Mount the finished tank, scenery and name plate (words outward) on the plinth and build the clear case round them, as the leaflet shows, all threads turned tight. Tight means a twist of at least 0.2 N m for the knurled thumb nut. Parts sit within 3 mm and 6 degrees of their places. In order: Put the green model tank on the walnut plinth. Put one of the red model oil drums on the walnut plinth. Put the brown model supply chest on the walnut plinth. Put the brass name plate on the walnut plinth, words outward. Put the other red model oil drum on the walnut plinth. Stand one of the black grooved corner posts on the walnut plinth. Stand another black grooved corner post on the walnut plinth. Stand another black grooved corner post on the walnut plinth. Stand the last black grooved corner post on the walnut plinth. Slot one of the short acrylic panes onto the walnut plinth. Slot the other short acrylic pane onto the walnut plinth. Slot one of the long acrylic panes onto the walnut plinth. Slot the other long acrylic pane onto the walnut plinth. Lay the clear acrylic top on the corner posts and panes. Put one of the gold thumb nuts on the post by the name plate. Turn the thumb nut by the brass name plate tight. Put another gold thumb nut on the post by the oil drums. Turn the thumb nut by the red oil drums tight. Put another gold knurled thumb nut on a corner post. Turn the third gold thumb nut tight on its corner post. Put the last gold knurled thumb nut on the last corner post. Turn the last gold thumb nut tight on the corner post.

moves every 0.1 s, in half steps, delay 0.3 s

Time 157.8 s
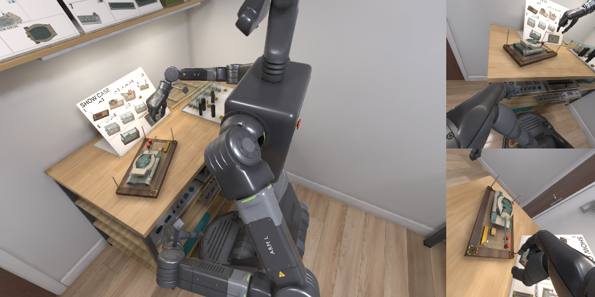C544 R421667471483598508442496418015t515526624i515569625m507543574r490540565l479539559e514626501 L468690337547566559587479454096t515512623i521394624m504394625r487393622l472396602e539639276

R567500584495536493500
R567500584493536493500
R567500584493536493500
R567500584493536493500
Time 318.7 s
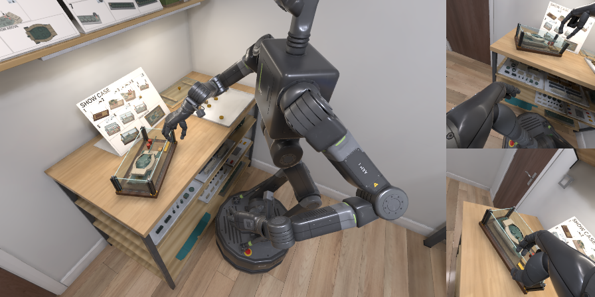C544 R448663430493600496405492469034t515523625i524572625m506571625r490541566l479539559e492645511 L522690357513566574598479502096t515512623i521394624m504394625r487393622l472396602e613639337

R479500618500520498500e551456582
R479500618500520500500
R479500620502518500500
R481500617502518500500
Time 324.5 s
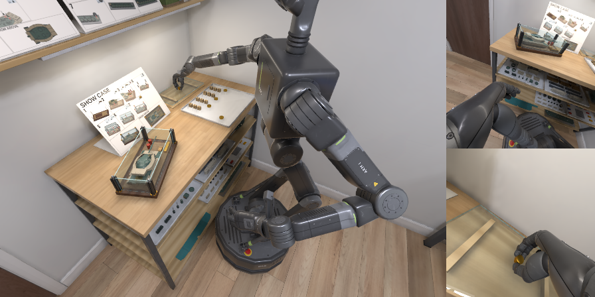C544 R423694590495600502415495552011t516533624i524559625m506559625r490540563l479539557e515622550 L522690357513566574598479502096t515512623i521394624m504394625r487393622l472396602e613639337

Rl501499500
hold
Rl501499501
hold
hold
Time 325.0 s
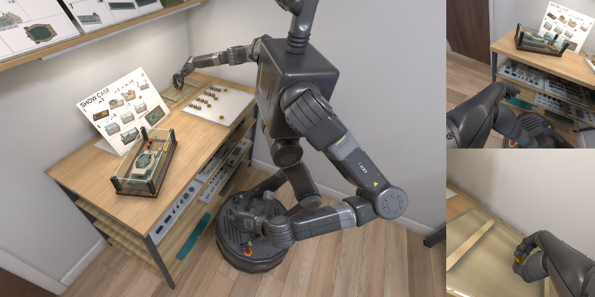C544 R423694590495600502415495552011t516533624i524559625m505559625r490540559l479538554e515622550 L522690357513566574598479502096t515512623i521394624m504394625r487393622l472396602e613639337

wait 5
R498488498
R498472498
R498434500
R500398498
R501374496
R507376491
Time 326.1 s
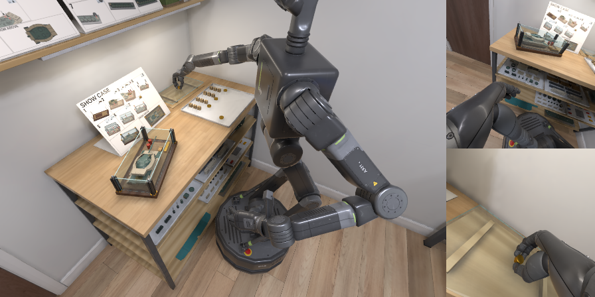C544 R423689590495600502415495552011t515533624i524559625m505559625r490540559l479538554e517620552 L521690357513566574598479502096t515512623i521394624m504394625r487393622l472396602e613639337

R531400478500498500500
R557432457500494500500
R577464438500492500500
R585486425500490498500e537342503
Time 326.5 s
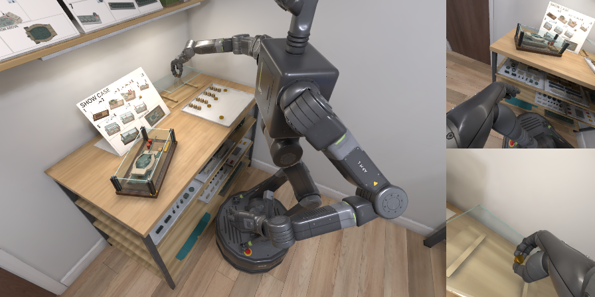C544 R425669589495600503415494552011t515533624i524559625m505559625r490540559l479538554e522610557 L522690357513566574598479502096t515512623i521394624m504394625r487393622l472396602e613639337

R582498411498490498500e529380492
R566500401498490498500
R543498390498490498500
R522498384498490498500
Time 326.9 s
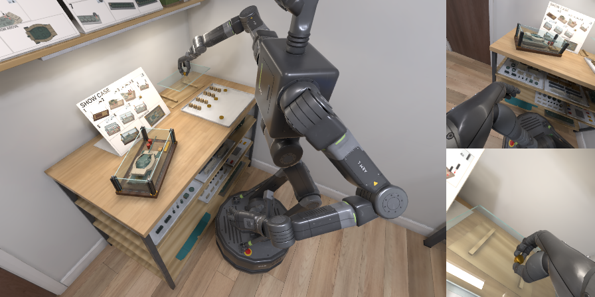C544 R440663577495600504412494547011t515533624i524559625m505559625r490540559l479538554e532581561 L522690357513566574598479502096t515512623i521394624m504394625r487393622l472396602e613639337

R501498381498490500500
R489498384500490500500
R484496403500492500500
R487496429
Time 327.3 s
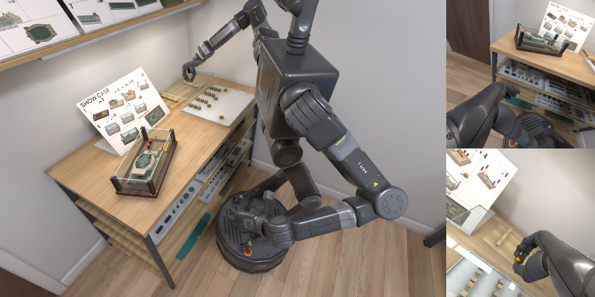C544 R448663556495600503409494541011t515533624i524559625m505559625r490540559l479538554e536572560 L522690357513566574598479502096t515512623i521394624m504394625r487393622l472396602e613639337

R491496461
R496496482498498500500
hold
hold
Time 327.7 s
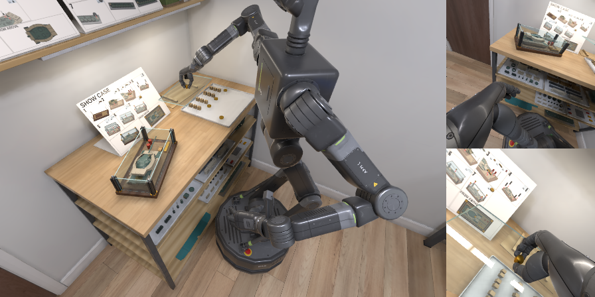C544 R445663538495600502407494537011t515533624i525559625m505559625r490540559l479538554e534581561 L521690357513566574598479502096t515512623i521394624m504394625r487393622l472396602e613639337

hold
hold
hold
R497496494
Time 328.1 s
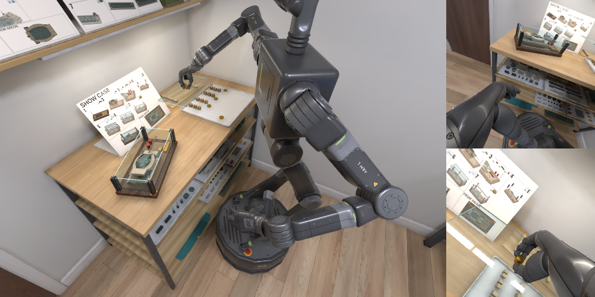C544 R446663538494600502407494536011t515534624i524559625m505559625r490540559l479538554e534581561 L522690357513566574598479502096t515512623i521394624m504394625r487393622l472396602e613639337

hold
hold
hold
R493496477502498500500
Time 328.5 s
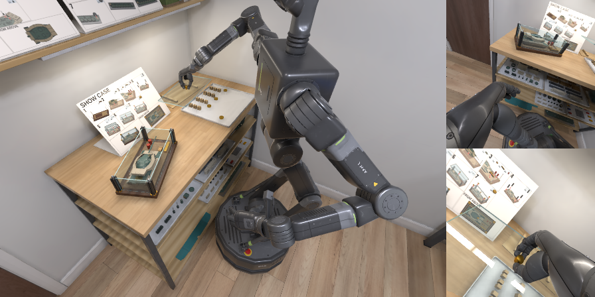C544 R445663537495600501407494536011t515534624i524559625m505559625r490540559l479538554e534581561 L522690357513566574598479502096t515512623i521394624m504394625r487393622l472396602e613639337

R486496451
R478496420500494500500
R472496403500494500500
R470496391500492500500
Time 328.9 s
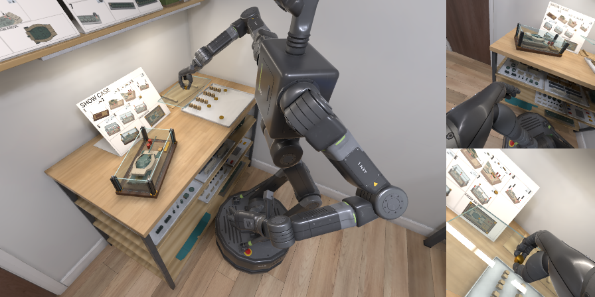C544 R445663535495600502407494536011t515534624i524559625m505559625r490540559l479538554e533582561 L522690357513566574598479502096t515512623i521394624m504394625r487393622l472396602e613639337

R468496387500492500500
R468496389500492500500
R468496389500492500500
R470496389500492500500
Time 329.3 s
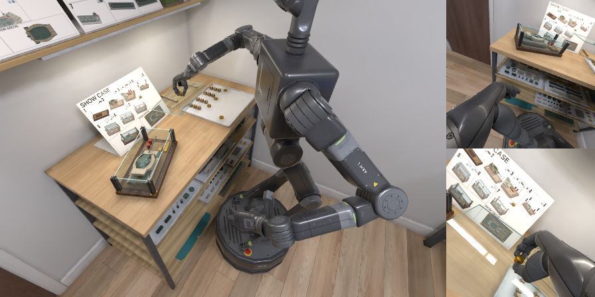C544 R440663516495600502405494531011t515533624i524559625m505559625r490540559l479538554e526601560 L521690357513566574598479502096t515512623i521394624m504394625r487393622l472396602e613639337

R470498389500494502500e427570431
R470498391500494502500e426556427
R470498389500492500500
R468498389500492500500
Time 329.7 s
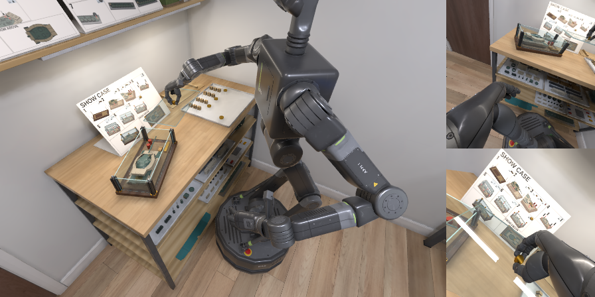C544 R433663491494600501404494526011t515534624i524559625m505559625r490540559l479538554e509626545 L522690357513566574598479502096t515512623i521394624m504394625r487393622l472396602e613639337

R468496391500492500500
R470496391500492502500
R470496391500492502500
R470498391500492500500e446510410
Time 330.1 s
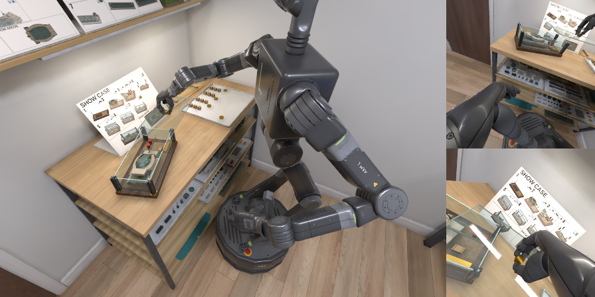C544 R427663469494600501402494521011t515534624i525559625m505559625r490540559l479538554e495635529 L521690357513566574598479502096t515512623i521394624m504394625r487393622l472396602e613639337

R470496391500494500500e448502410
R470496393500494502500
R470496393498492502500
R471496395498492500500
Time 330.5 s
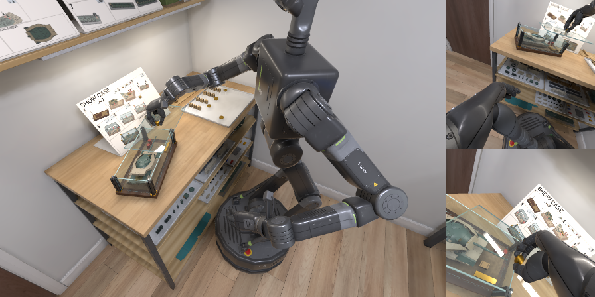C544 R422663450494600501402494516011t515534624i525559625m505559625r490540559l479538554e487637515 L521690357513566574598479502096t515512623i521394624m504394625r487393622l472396602e613639337

R473498399500492500500
R480508422
R486518453
R494516483
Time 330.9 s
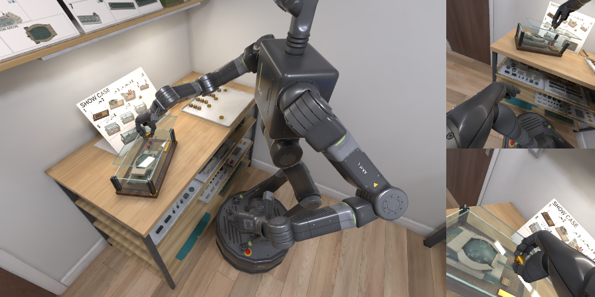C544 R416663428494600501401494512011t515534624i525559625m505559625r490540559l479538554e479637496 L521690357513566574598479502096t515512623i521394624m504394625r487393622l472396602e613639337

R498506498498498502500
hold
hold
hold
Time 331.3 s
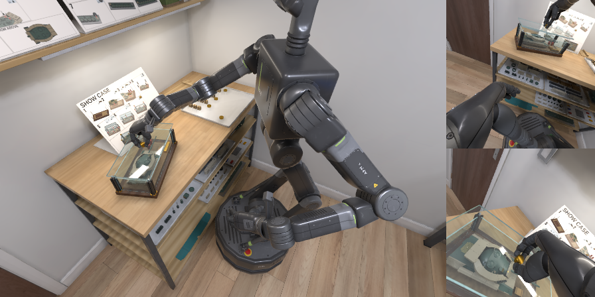C544 R414666419493600501401493510011t515534624i525559625m505559625r490540559l479538554e477637485 L521690357513566574598479502096t515512623i521394624m504394625r487393622l472396602e613639337

hold
hold
R502496504
R503496506
